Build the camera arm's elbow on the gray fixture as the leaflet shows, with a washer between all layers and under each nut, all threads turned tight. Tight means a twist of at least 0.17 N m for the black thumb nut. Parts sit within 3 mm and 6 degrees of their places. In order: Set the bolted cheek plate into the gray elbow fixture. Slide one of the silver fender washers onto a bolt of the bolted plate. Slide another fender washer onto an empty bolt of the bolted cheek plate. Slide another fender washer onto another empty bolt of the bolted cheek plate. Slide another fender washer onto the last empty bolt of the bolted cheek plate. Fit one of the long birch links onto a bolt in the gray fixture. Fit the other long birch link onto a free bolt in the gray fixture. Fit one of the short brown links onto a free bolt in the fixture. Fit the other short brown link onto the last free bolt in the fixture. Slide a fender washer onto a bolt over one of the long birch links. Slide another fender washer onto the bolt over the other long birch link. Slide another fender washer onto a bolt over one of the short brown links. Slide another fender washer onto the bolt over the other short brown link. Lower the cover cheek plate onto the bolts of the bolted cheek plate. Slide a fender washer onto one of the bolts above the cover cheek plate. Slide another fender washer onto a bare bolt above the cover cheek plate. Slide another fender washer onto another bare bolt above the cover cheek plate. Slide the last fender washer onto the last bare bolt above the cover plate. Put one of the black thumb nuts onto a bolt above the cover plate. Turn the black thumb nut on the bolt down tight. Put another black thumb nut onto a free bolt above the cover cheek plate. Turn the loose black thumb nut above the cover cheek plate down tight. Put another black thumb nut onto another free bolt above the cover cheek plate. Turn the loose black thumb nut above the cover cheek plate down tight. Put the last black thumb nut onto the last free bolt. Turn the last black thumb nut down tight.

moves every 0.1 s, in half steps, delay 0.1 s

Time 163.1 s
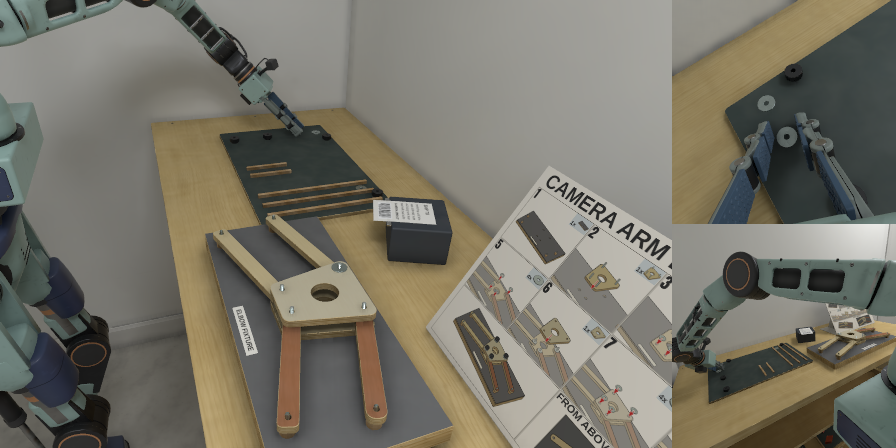C533 R477627576570571498498500400031e402530508

hold
hold
hold
R500502494
R500502492500500502496
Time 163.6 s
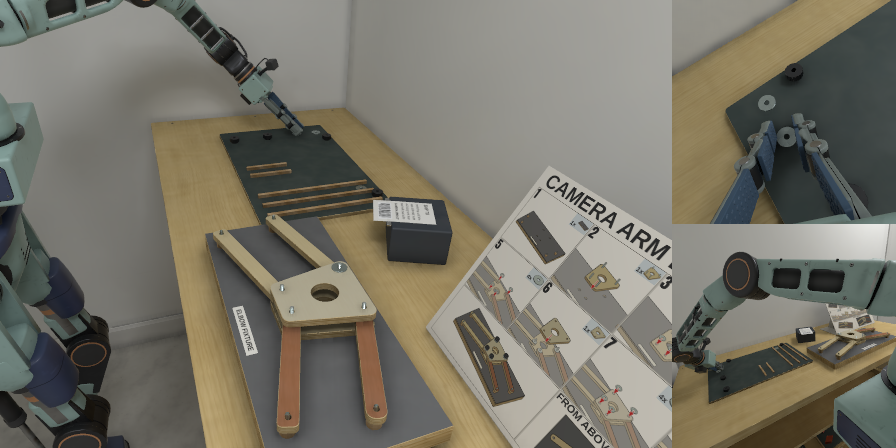C533 R477627576570572499498500400023e402530508

R500504492
hold
hold
hold
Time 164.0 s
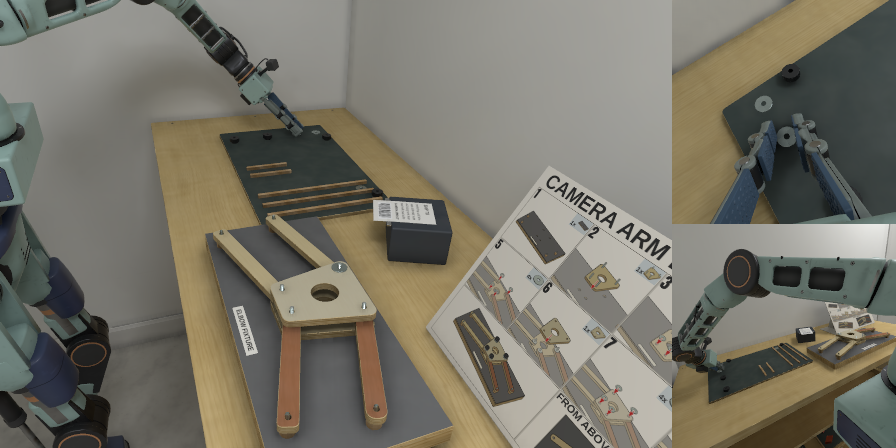C533 R477627575569572499498500400023e402529507

hold
R500482500
R500456500
R500422496
R501406488500502500500
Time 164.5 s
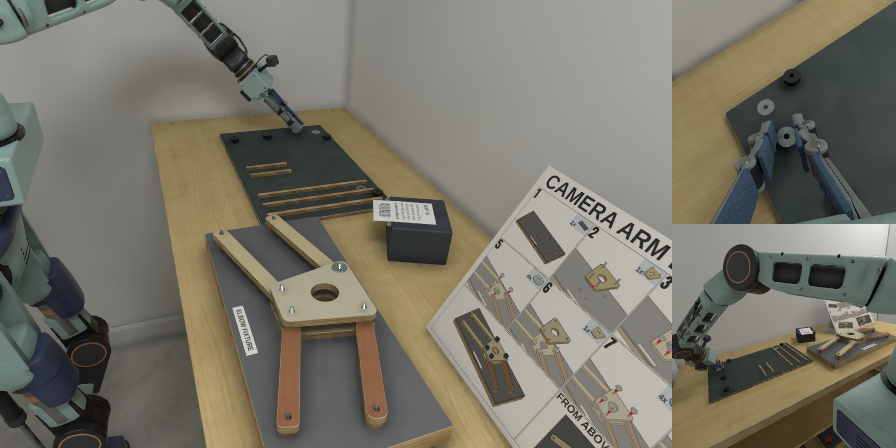C533 R477623575569572499498500400023e402526506

R502416458500508500500
R504440426498514500500
R505470406498518500500
R506490396498522500500
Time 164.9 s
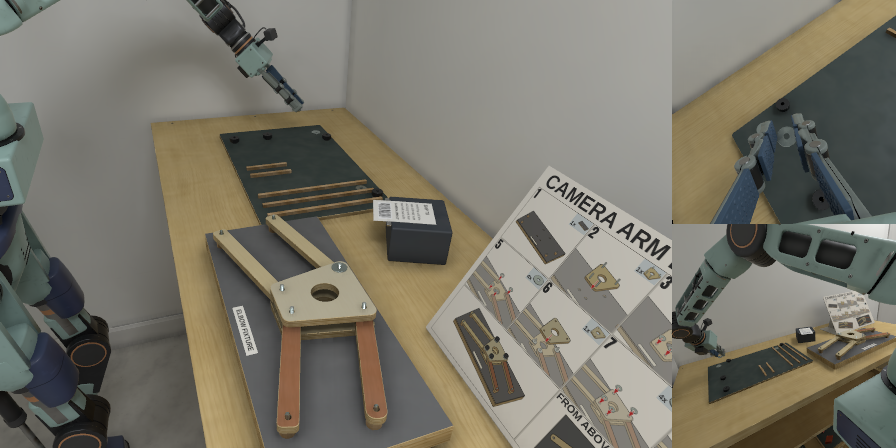C533 R477606566569572496493500400023e402509500

R506502390500522500500
R504502390500520500500e508460462
R504500390498520502500
R504500392498522502500
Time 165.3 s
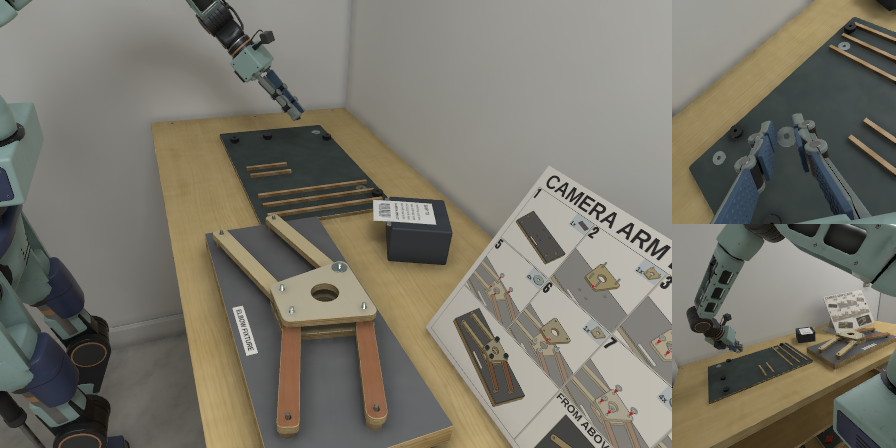C533 R478605543568572486479501402023e402498492

R504502394498522500500
R504502394498520500500
R506500392500520500500
R506500392500520502500
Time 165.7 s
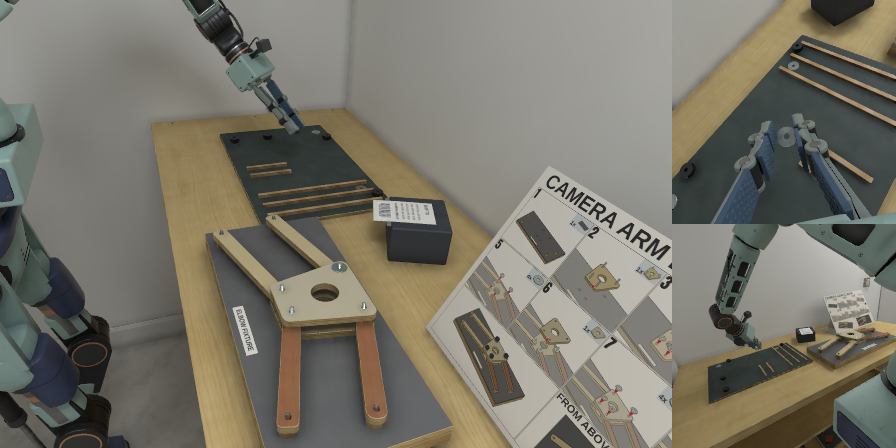C533 R479605520565572475464500407023e403491485

R504500394500520502500
R504500394498522500500
R504500394498522500500
R506500390498520500500
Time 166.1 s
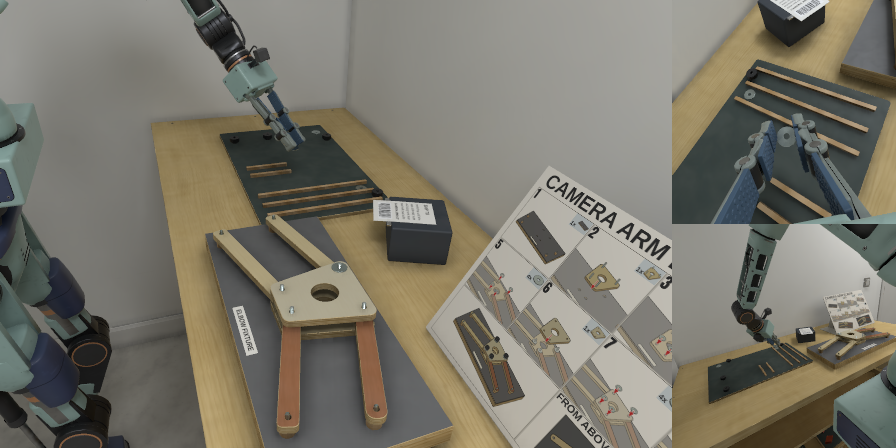C533 R480605496561572466451501413023e403486478

R506500392500520500500
R504500392500520500500
R504500394500520500500
R504502392500520500500
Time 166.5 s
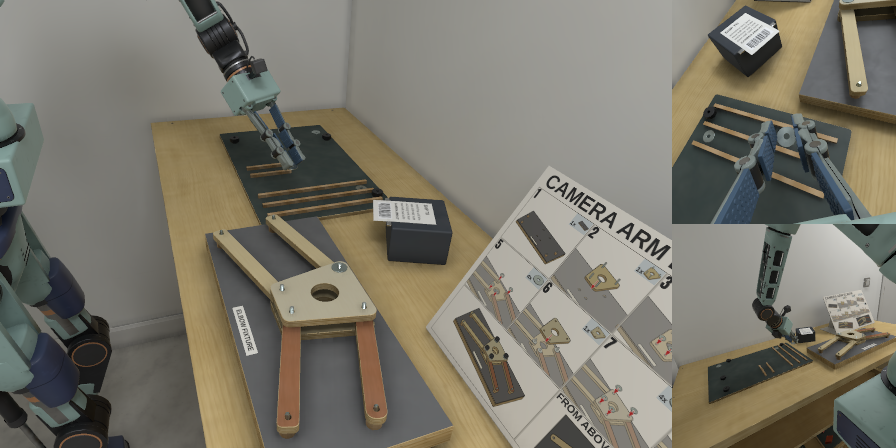C533 R481605473555572457438501421023e405482471

R504500392500520500500
R504500394498520502500
R504500392498520500500
R504502394500520500500
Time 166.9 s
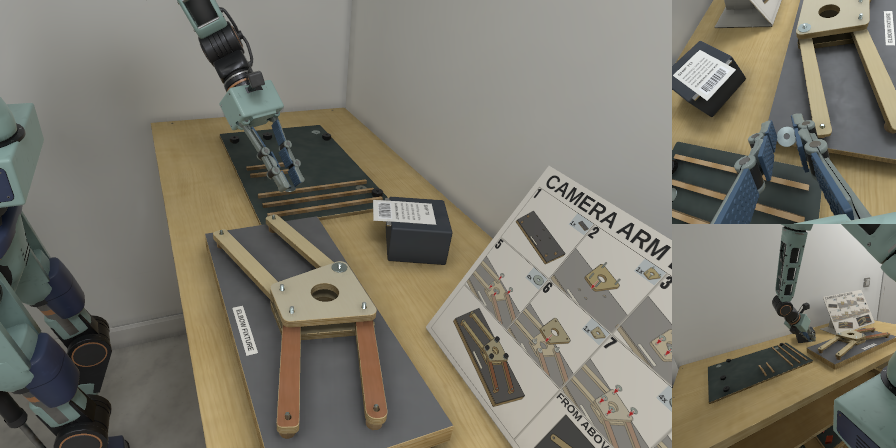C533 R482605449548572450427500432023e407480464

R504500394500520500500
R506498392500520500500
R504500394500520500500
R504500394500520500500
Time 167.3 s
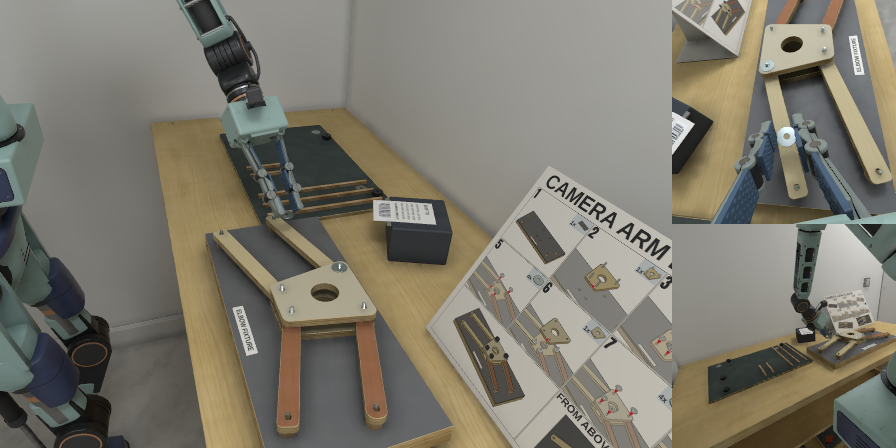C533 R483605426540572443418500443023e411480457

R504500394498518500500e522506459
R504500394498518500500
R504500398500518500500
R505500410500518500500
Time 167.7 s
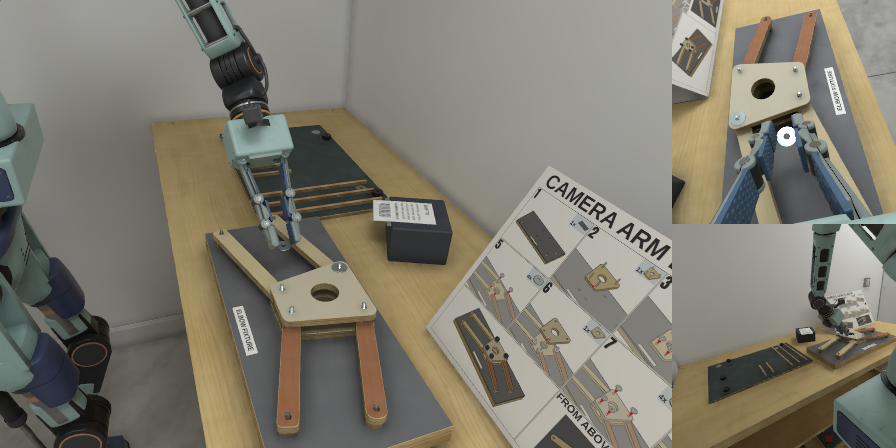C533 R484605402531572438410500456023e415481448

R502506436500512500500
R502512468500506500500
R501510488
hold
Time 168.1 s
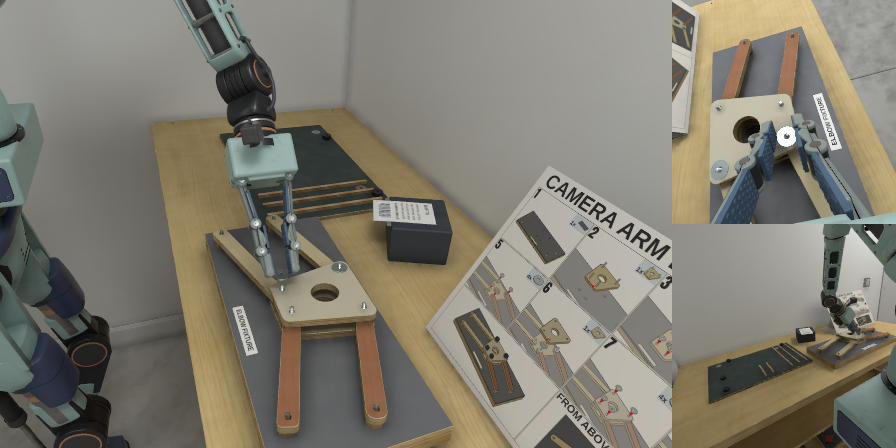C533 R485607388524572435407500464023e419484443

hold
hold
R502504498
R502508494
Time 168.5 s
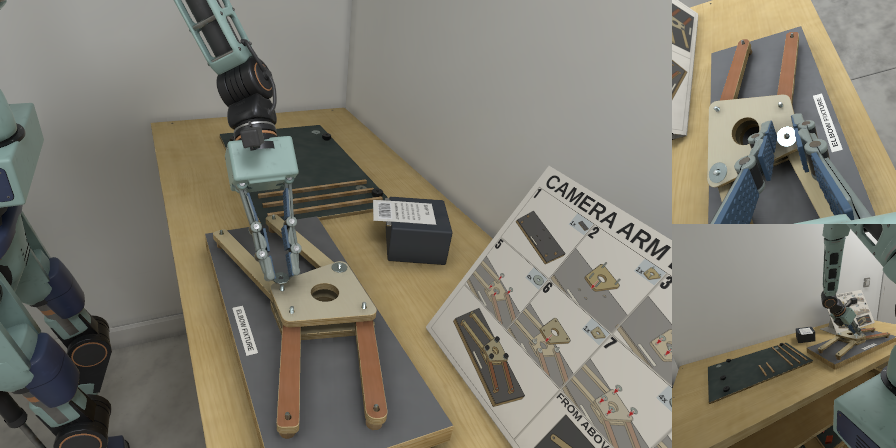C533 R485607388524572435406500465023e420484443

R502510494
R502508498
R500508500
R500510500
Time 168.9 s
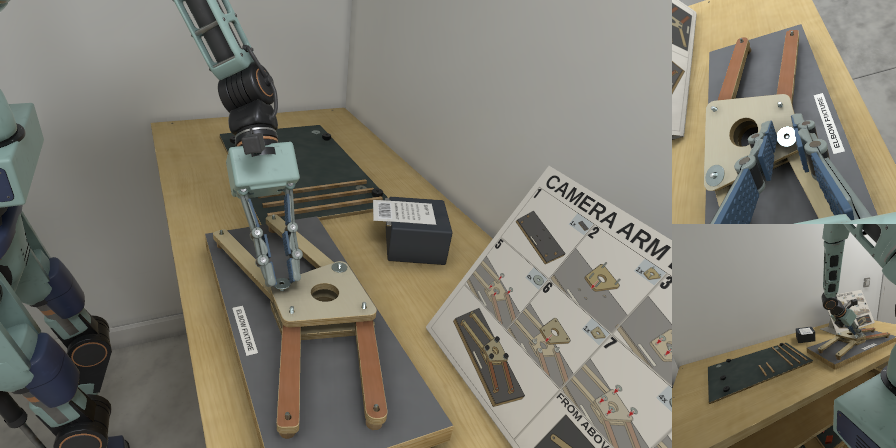C533 R485609387524572435406500465023e421486443

R500510500
R500510502
hold
R500502500
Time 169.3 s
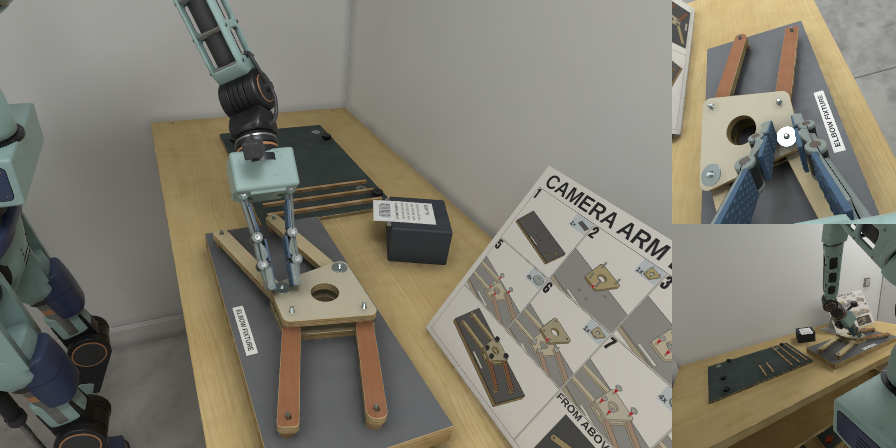C533 R485611387524572435406500465023e422487443

hold
hold
R500500500500500500510
R500500500500500500508
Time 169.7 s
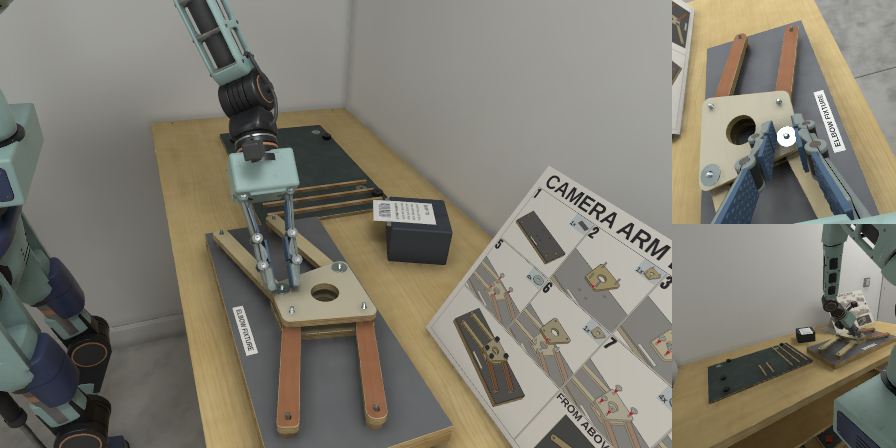C533 R485611387524572435406500465023e422487443

hold
hold
R500496502
R500478502
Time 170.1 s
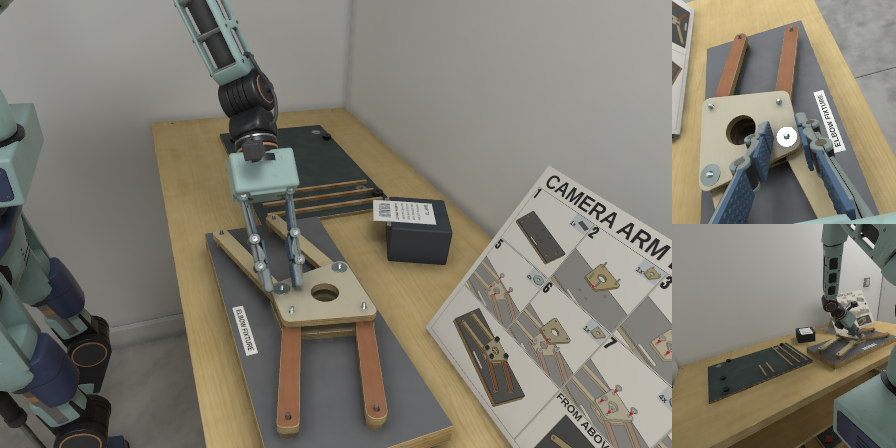C533 R485611387524572435406500465031e422487443

R501462510500498500500
R501468546500490500500
R503482586500482500500
R504494608498478500500
